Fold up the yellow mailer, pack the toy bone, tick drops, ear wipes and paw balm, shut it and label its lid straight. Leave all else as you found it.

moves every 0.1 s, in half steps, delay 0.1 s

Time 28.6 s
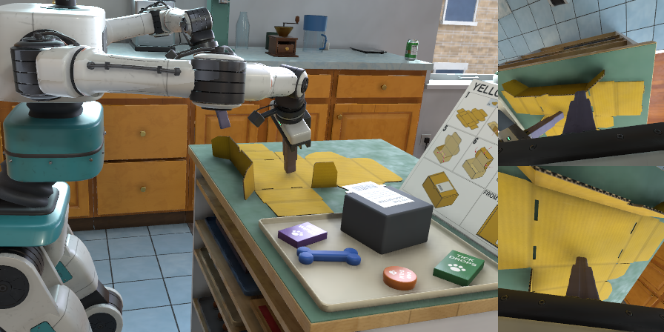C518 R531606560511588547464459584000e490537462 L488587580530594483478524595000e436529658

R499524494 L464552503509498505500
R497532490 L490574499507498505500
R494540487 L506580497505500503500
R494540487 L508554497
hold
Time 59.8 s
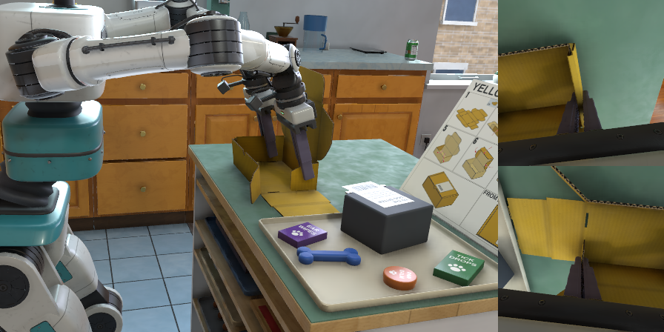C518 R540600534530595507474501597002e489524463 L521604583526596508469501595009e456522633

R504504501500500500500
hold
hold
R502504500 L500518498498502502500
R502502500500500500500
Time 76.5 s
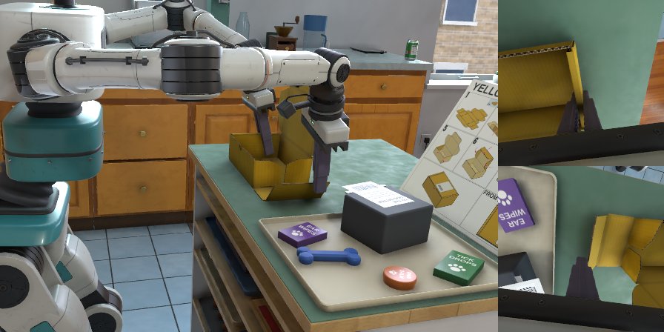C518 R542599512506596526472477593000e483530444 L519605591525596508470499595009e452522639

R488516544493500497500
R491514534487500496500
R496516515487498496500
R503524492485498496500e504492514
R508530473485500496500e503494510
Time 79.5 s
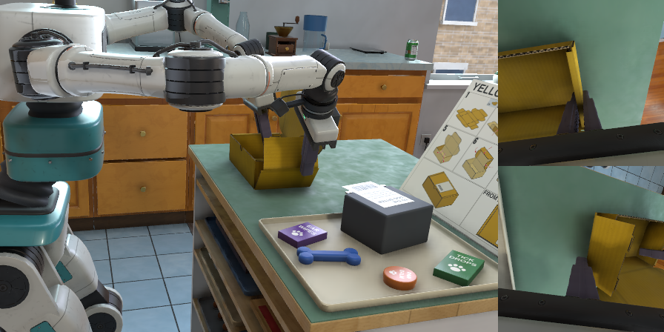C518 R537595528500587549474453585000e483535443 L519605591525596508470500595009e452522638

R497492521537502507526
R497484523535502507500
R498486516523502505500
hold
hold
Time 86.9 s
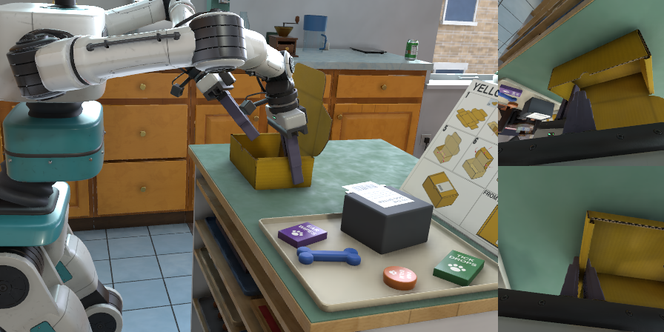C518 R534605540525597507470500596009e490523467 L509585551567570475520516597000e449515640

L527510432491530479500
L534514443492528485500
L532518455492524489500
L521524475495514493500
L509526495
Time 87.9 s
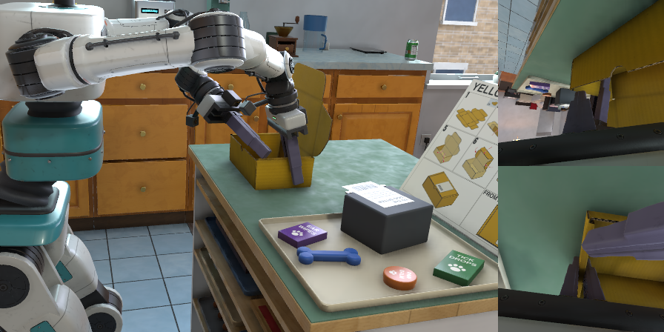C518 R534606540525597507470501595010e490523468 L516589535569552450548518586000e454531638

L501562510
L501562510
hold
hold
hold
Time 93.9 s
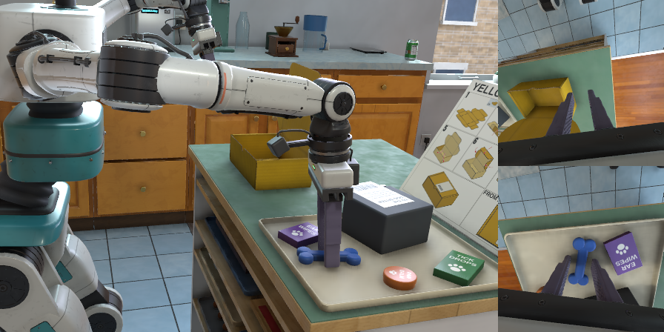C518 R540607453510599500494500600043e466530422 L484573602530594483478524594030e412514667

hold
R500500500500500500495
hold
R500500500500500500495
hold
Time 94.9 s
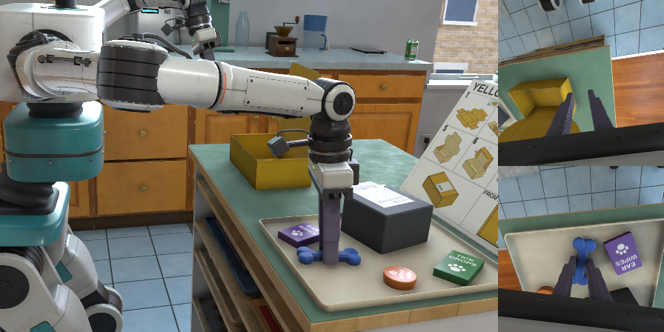C518 R540607453510599500494500600023e466530422 L484573602530594483478524594030e412514667

R500500500500500500495
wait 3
R500464500
R500426500e496474501
R500410502e496470503
R499418506e499472506
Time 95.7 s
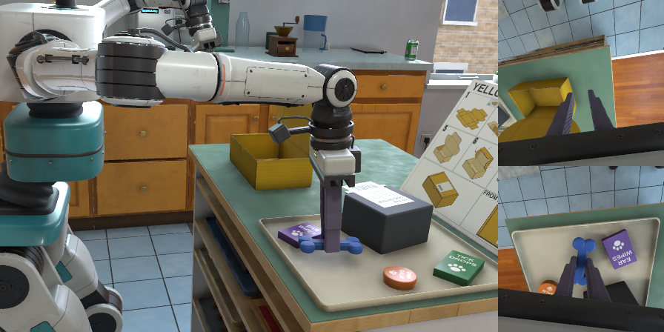C518 R541599453510599500494500600019e465527422 L484573602530594483478524594030e412514667

R497432521
R494448539500498500500
R489470564500494500500
R484488585500494500500
R482498598500492502500
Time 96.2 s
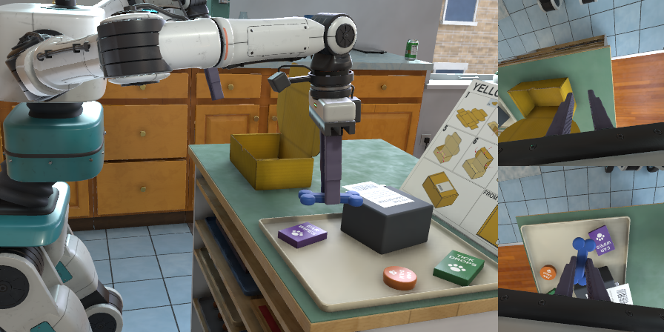C518 R539583462511599501492500600019e467522425 L484573602530594483478524594030e412514667

R483502604500492502500e527482536
R481504604500492500500e530480542
R481504604502492500500e531484544
R481504604502492500500
R483502604502492500500
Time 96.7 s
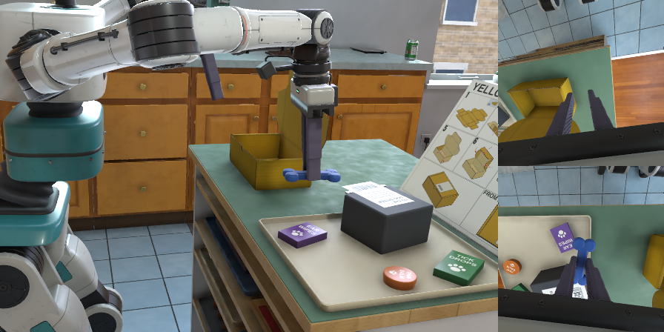C518 R534583489510599501485501599019e475517435 L484573602530594483478524594030e412514667

R481504606500492500500
R481504606500492500500
R481502604502492500500e526488569
R480504602502494500500e522488572
R483502604502494500500e521492578
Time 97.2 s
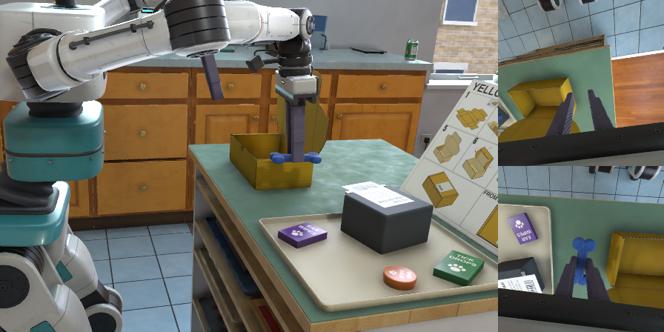C518 R529584518510600501477501597019e483514453 L484573602530594483478524594030e412514667

R483504604502492500500e520496582
R483504604502492500500
R482502598502492500500
R488502560
R497500519
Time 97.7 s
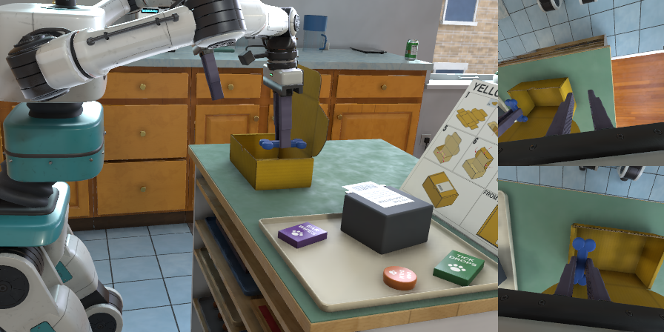C518 R524585546509600502471500596019e488514475 L484573602530594483478524594030e412514667

hold
R500498498
hold
hold
R500528498
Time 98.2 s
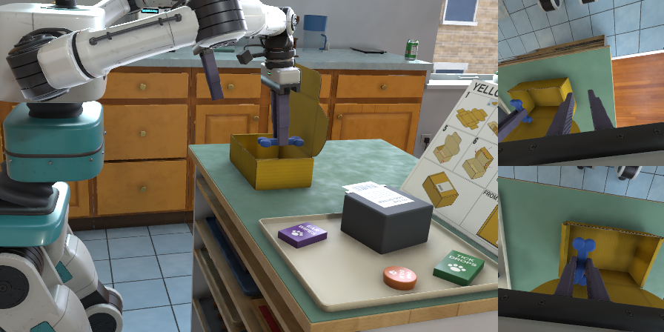C518 R524585548510599503471500596019e488514477 L484573602530594483478524594030e412514667

R500556498
R500570498
R500566498
R498558498
R498548498
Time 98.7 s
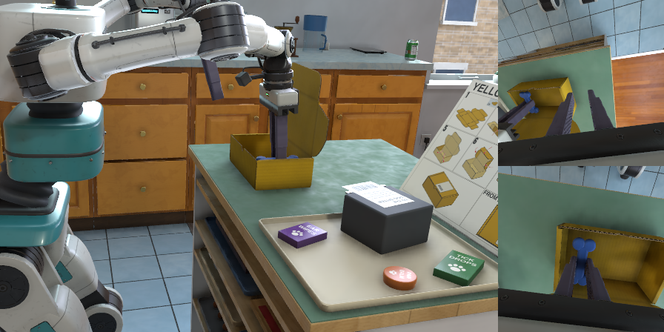C518 R523599548510599503471500596019e490520477 L484573602530594483478524594030e412514667

R500538498
R500526498
R500512500
R500504500
hold
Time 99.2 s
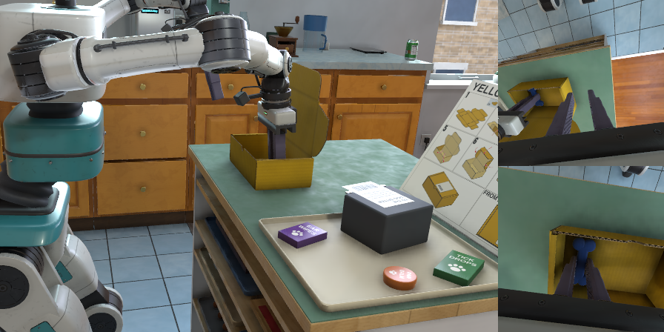C518 R523607548510599503471500596019e491524477 L484573602530594483478524594030e412514667

hold
R500502500500500500509
hold
R500502500500500500513
R500498500
R500478500e496480501
R500444500
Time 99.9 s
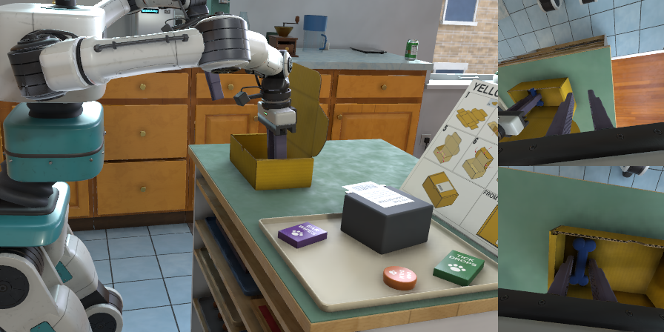C518 R523607548510599503471500596032e491524477 L484573602530594483478524594030e412514667

R500420498
R501414494
R499424476500506498507
R497438450501512494500
R497452426501516492514
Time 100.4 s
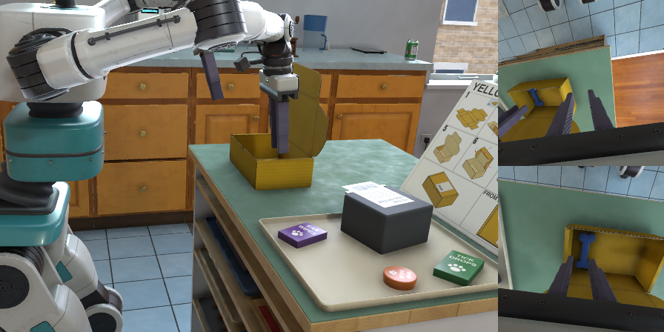C518 R523587544512599503473500596032e488514474 L484573602530594483478524594030e412514667

R497462406501522490500
R501472397500524488517e465480408
R512478397500524488500e464486416
R527482403498524488507
R542490409498524488500
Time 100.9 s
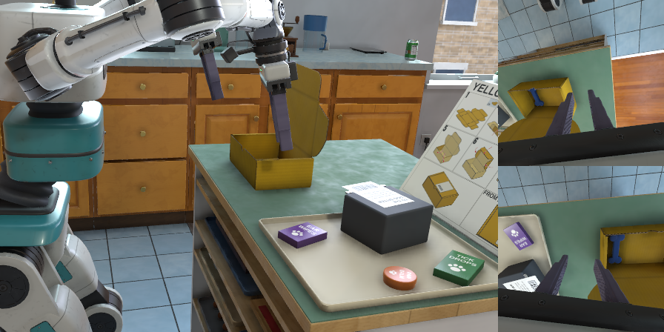C518 R524578518523597501494501600062e480509450 L484573602530594483478524594030e412514667

R559496415496522488508
R573502419496522488500
R582506424496524488507
R584508425494524487500e499506496
R586508425494524487508e502506502
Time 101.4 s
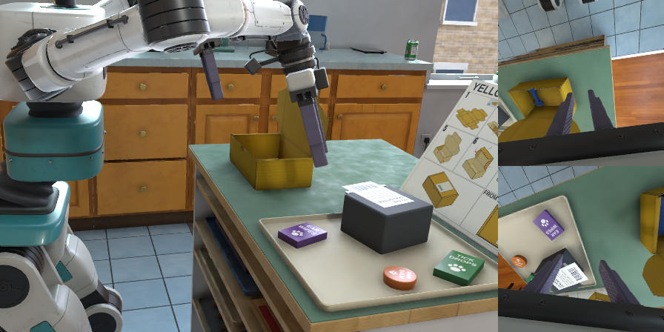C518 R543578495533594492516503599077e476512440 L484573602530594483478524594030e412514667

R588506425494522487500e507510505
R588508425496522486507e511512508
R586508425496524486500
R586508425494524485507
R588508427494522485500
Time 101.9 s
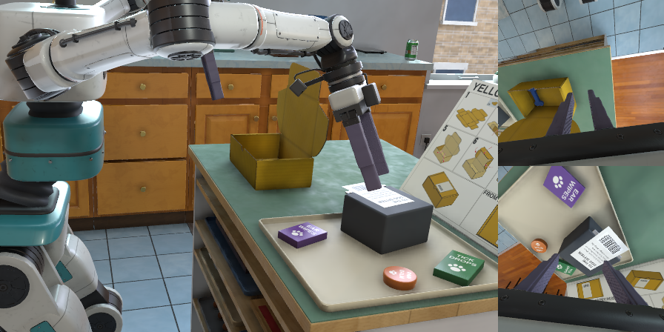C518 R566580474540589480538504592099e478515442 L484573602530594483478524594030e412514667

R588508427496522486508
R588506427496522486500
R579506434496520486507
R567504444496518486500
R562502451496516488500
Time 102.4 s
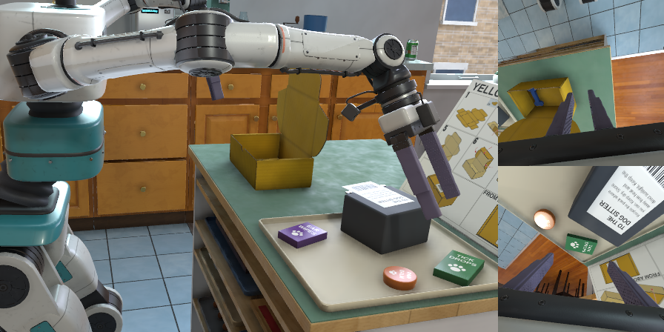C518 R588582454544584468556502583114e486522453 L484573602530594483478524594030e412514667

R547502465497512490500
R524502486
R508500499
hold
hold
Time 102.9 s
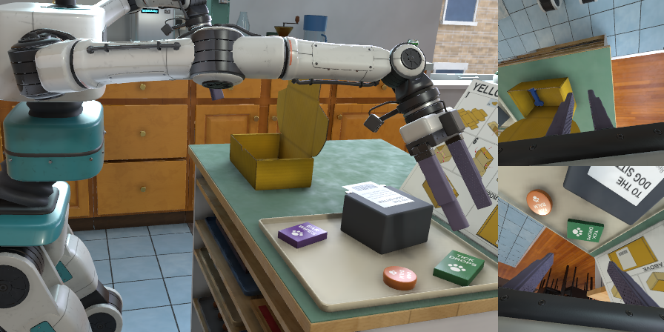C518 R595583448546581463562500578114e490528464 L484573602530594483478524594030e412514667

R502530502
R500560502
R500572500
R500566500500498500500
R500558502
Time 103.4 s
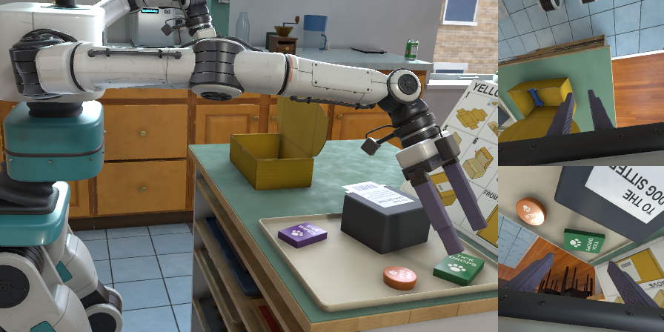C518 R596595448546581463562500579114e490532463 L484573602530594483478524594030e412514667

R500548502
R500538500
R500528500
R500514500
hold
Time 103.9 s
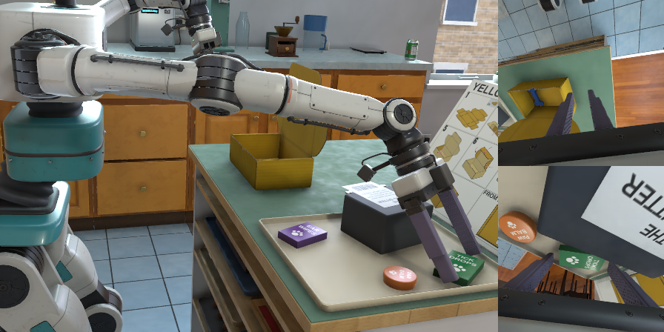C518 R596606448546581464561500579114e491539464 L484573602530594483478524594030e412514667

hold
R500500500500500500495
hold
hold
hold
R500500500500500500495
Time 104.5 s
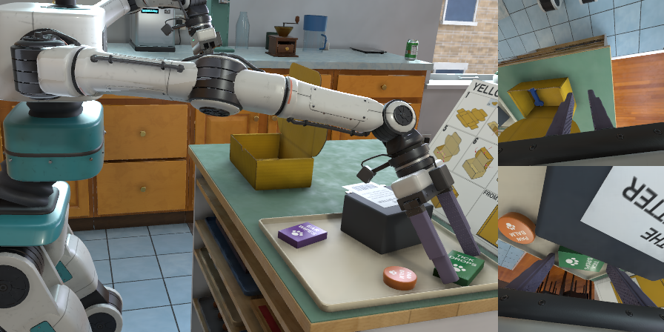C518 R596606448546581464561500579109e491539464 L484573602530594483478524594030e412514667

hold
R500500500500500500495
hold
R500500500500500500495
hold
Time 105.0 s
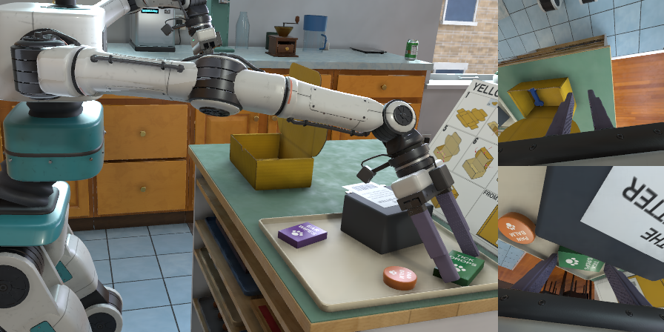C518 R596606448546581464561500579093e491539464 L484573602530594483478524594030e412514667

R500500500500500500495
hold
R500500500500500500495
hold
R500500500500500500495
hold
R500500500500500500505
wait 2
R500462500
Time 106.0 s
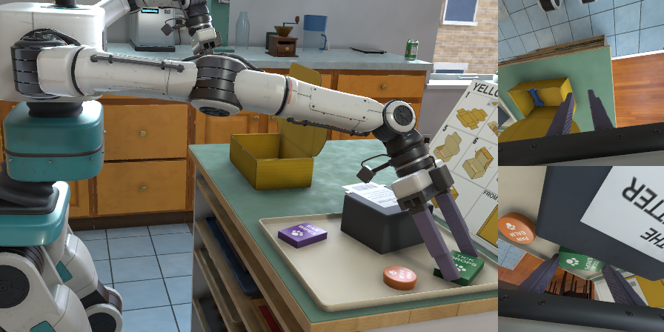C518 R596606448546581464561500579088e491539464 L484573602530594483478524594030e412514667

R500424500
R498406502
R495414507
R482430517500496500500
R466450529500492500500
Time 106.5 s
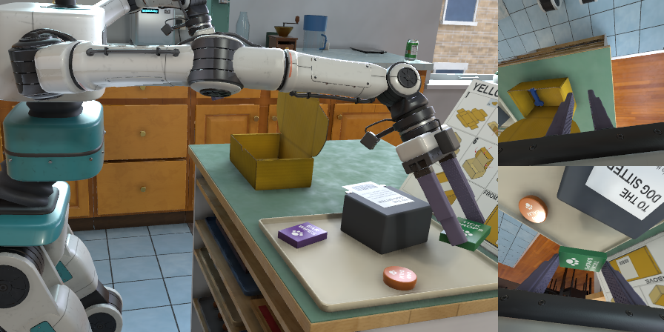C518 R595588449546581464561500579088e490530462 L484573602530594483478524594030e412514667

R446472546500488500500e467450436
R430490559500484502500e465456438
R421500568500482502500
R417504570500482502500
R415504573502482502500
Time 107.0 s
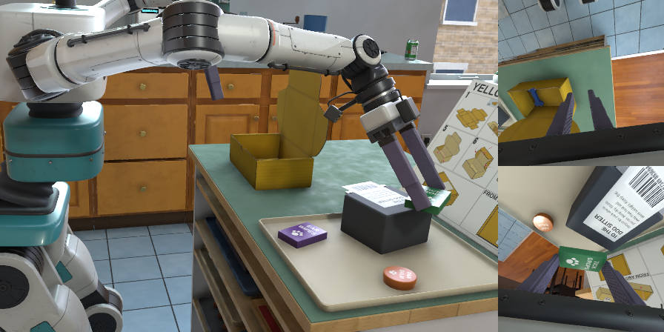C518 R580581462551580469551500586088e481518445 L484573602530594483478524594030e412514667

R416504575503480504500
R416504575501480504500
R418504574500482502500
R418504574500482502500e489484494
R416504575500480502500
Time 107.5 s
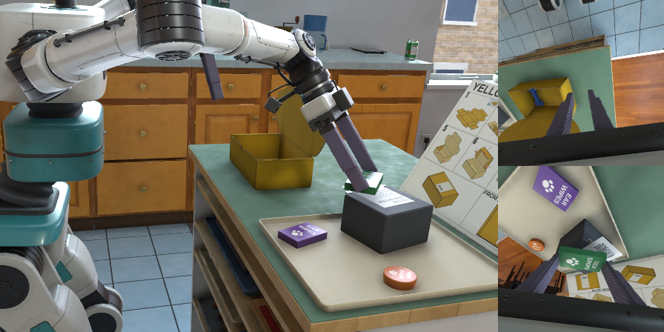C518 R557581482556581479535500594088e475514437 L484573602530594483478524594030e412514667

R416504577500480502500
R418504576500480502500
R425504580500480502500
R431504583500480502500
R440504587500480502500e519478548
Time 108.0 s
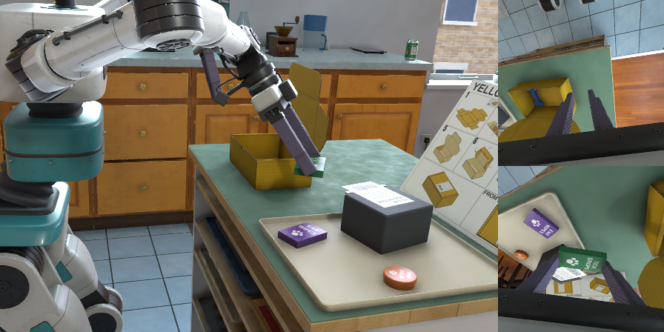C518 R535582503558581490517500599088e475511439 L484573602530594483478524594030e412514667

R449504592500480502500
R459502597500478502500
R468504602500478502500
R477504606502478500500
R483504609502478500500e519494578
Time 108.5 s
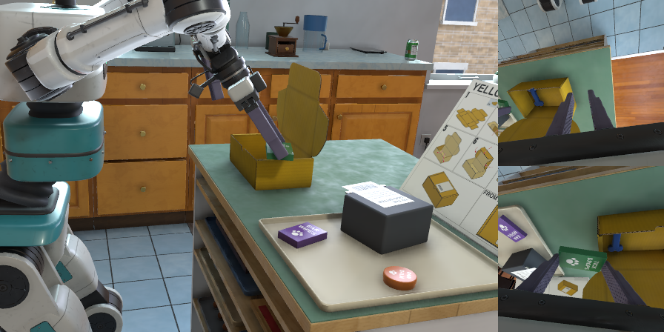C518 R522583528558581501498501600088e481506456 L484573602530594483478524594030e412514667

R490502613502476500500
R492502614502476500500
R494502612502478500500
R493502608502478500500
R496500571500484500500
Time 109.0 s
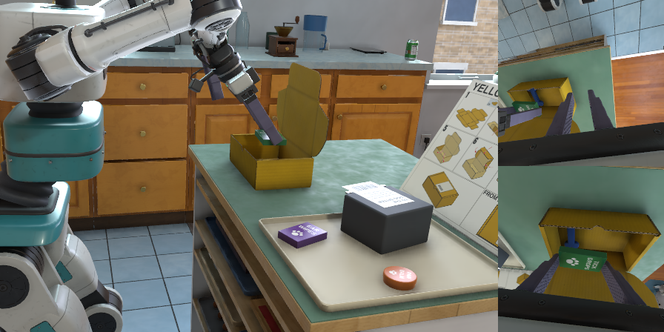C518 R519584559557581513477501597088e486507478 L484573602530594483478524594030e412514667

hold
hold
R502500498502500500500
R500504500
R500526500
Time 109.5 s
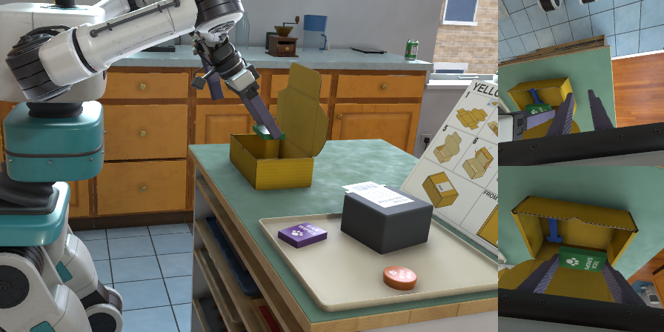C518 R519584568556581517470500595088e486508484 L484573602530594483478524594030e412514667

R500552498
R502564498
R500566498
R500560500e508526511
R500550500e506520511
